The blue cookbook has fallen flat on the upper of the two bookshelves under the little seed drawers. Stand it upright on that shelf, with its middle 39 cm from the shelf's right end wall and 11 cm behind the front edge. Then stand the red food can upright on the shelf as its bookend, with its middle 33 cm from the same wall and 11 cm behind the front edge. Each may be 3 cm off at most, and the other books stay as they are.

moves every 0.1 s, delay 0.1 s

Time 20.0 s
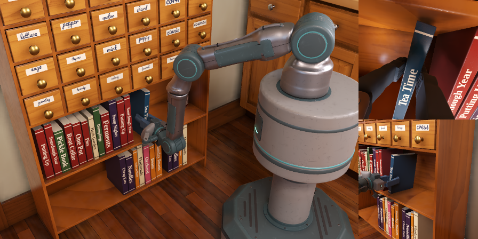C533 R448740617437500578423488437025e508648560

R487502491505501495500
R493504495503500498500
R499504498
hold
hold
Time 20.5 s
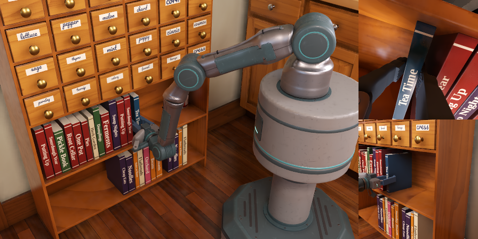C533 R442741613439497579420500439025e508653554

R500498500500500500500
hold
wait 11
R501498500500500500540
R501498500500500500540
R501498500500500500540
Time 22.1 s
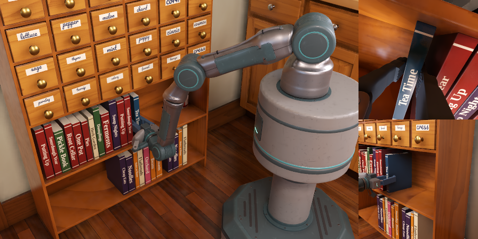C533 R442741613440497580420500439025e508653554

R501499500500500500540
R501499500500500500531
hold
hold
hold
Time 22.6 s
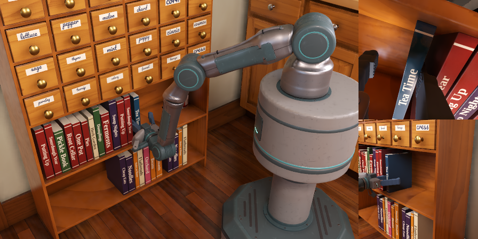C533 R442741613439497579420500439083e508652554

R502500497499500499500
R505502491497499498500
R510503482495499497500
R517501474493500496500
R526499471492501494500
R536499471490503493500
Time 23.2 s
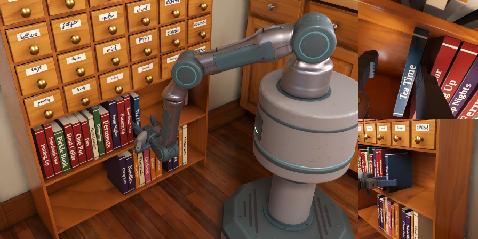C533 R446743607439505579421500439083e505647551

R542500486491506493500
R544499512495510496500
R543499536498513499500
R542500547499515500500
R538499549500515500500
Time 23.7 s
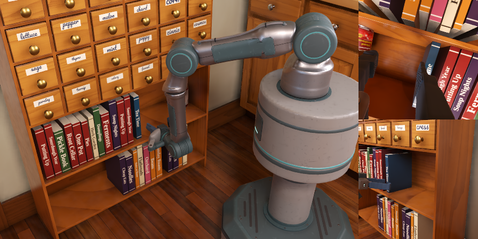C533 R467743608451519585413500450083e502636554

R534499551501515500500
R530499553501515500500
R525499555500516500500
R520499556500516500500
R515499557500515501500
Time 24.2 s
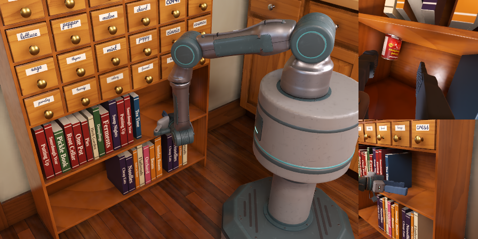C533 R482743635475519595403500474083e508637571

R513500555500514500500
R511499551499514500500
R508499543500512500500
R506498532500509500500
R505499520500505500500
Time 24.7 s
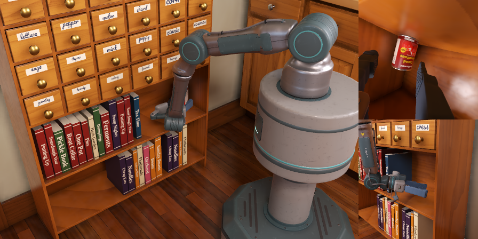C533 R487744659496519598400500496083e514641581

R501497509
hold
hold
hold
R500498508500500500505
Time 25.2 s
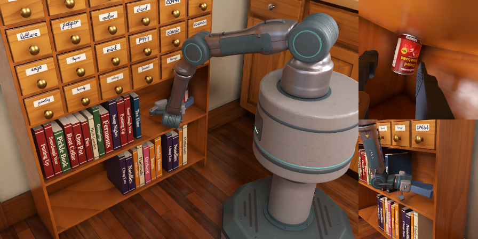C533 R488744664500519598400500500083e516643583

R499498518
R500497527
R500498527
R501497524500500500500
R501498519
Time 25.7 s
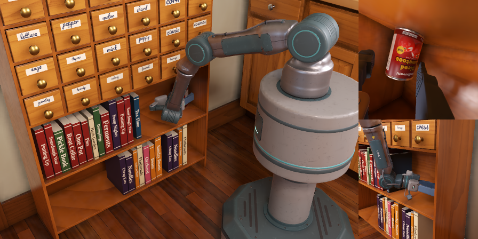C533 R488744675501519598400500501088e521646588

R501498516
R501498513
hold
R500498502
hold
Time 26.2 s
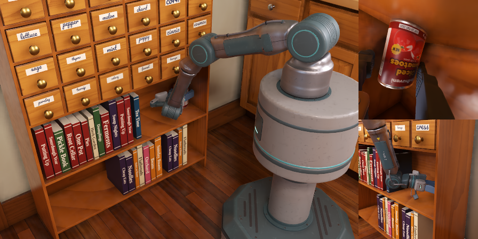C533 R488744681501519598400500501088e523647590

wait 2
R500498499500500500460
R500498499500500500460
R501498500500500500460
R501498500
R500498500500500500460
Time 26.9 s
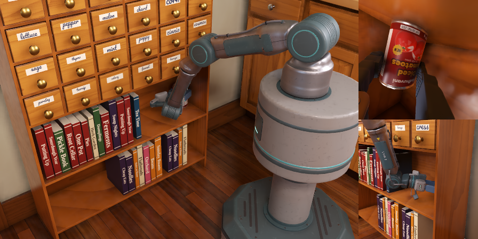C533 R488744681501519598400500501073e523647590

R500498499501500500490
R499495495501500500490
R496490487500499500490
R491487475500496500500
R485489464500493500500
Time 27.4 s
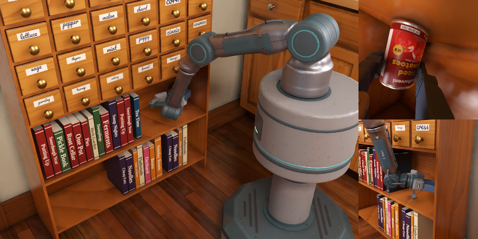C533 R486741676498520598400500498073e520643588

R483493462501489500500
R482496469501485500500
R484497477501482499500
R484498481501480499500
R485497482501480499500
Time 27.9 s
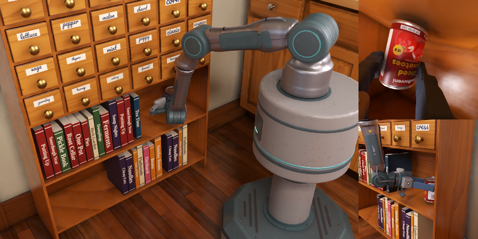C533 R478740662476519595403500476073e516638585

R486498482501480499500
R485498482501480500500
R485498481501480500500
R485497481501480500500
R485497481501480499500
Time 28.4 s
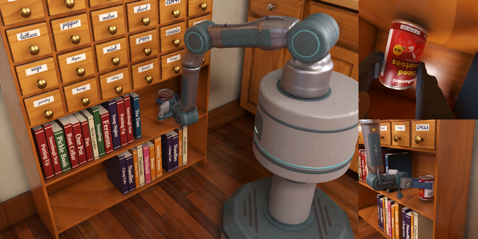C533 R470741652443519580419500442073e519635591

R486498481501480499500
R486498481501480500500
R486498480501480500500
R486498480501480500500
R487497480501480499500
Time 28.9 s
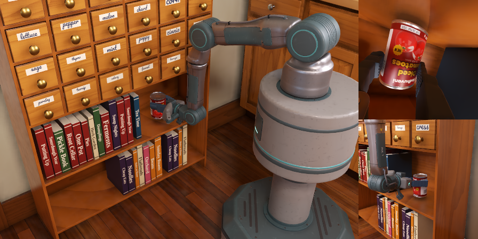C533 R462741642419519556443499418073e524635597

R487497480501480500500
R487497480501480500500
R487498480501479500500
R488497481502480500500
R490498482502482500500
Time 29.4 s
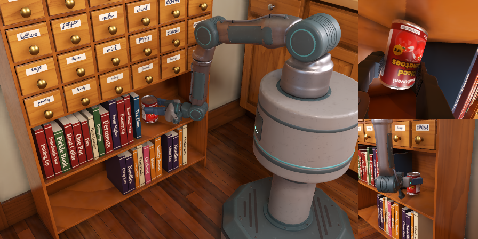C533 R456741631405519525474499403073e530635602

R489499484501486500500
R487500485501491500500
R487503487501495500500
R489506489
R493505494
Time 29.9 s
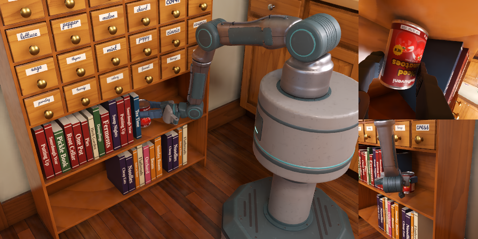C533 R450743624403520511489499401073e529639601

hold
hold
hold
R501499500501500500517
hold
hold
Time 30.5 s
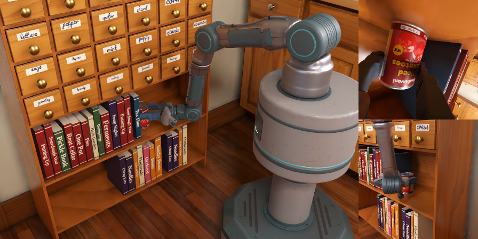C533 R449744624402519511489500401078e529640600

hold
hold
hold
R507499498
R517499496
R529497494
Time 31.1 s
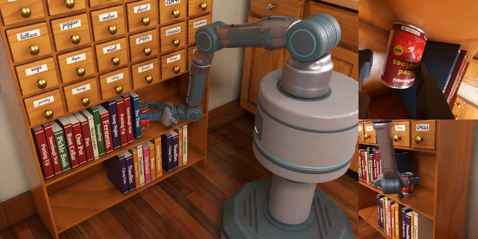C533 R450744623403519511489500401090e529640600

R536495492
R543493490
R549491487
R552490487
R550490488
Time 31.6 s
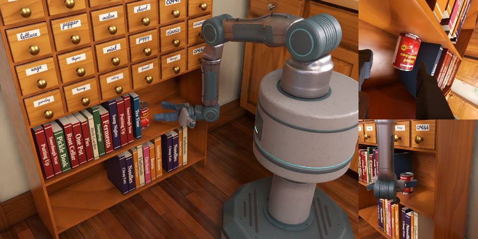C533 R471741619403520511488500401090e535635607

R542492489
R532493492
R519495495
R509497497
R502498498
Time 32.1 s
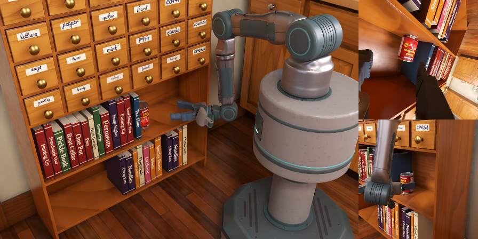C533 R487738615403519511489500401090e546632616

hold
hold
hold
hold
hold
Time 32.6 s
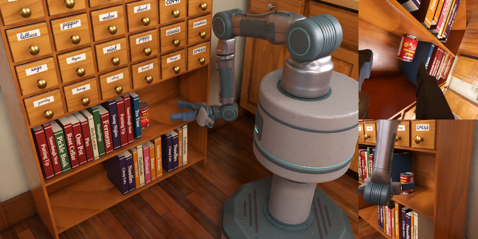C533 R487738615402519511489500401090e546632616

hold
hold
hold
hold
hold
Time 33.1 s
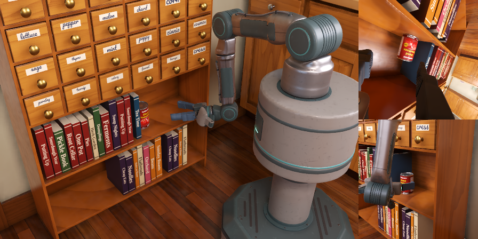C533 R487738615402519511489500401090e546632616

done
